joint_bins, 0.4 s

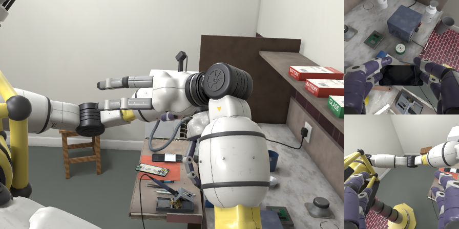R joints 59 36 -22 117 -58 83 -91, 492 -108 568, -21 90 -39, 94 7 -34, 202, tips 29 -117 235, 29 116 235, -29 116 235, -29 -116 235. L joints 68 0 -46 66 72 -92 50, 803 -151 248, -5 -55 -84, -100 6 2, 65, tips 29 48 233, 29 -42 232, -29 -77 235, -29 76 235. Torso joints 594. Camera 31 -970 920, 52 77 -37, 84 -55 4

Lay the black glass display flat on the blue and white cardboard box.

128 128 128 128 128 128 128 255 128 128 128 128 128 128 128 128 128 128 128 128 149 101 127 49 140 127 50 81 128 128 128 128 128 128 128 128 128 128 128 128 128
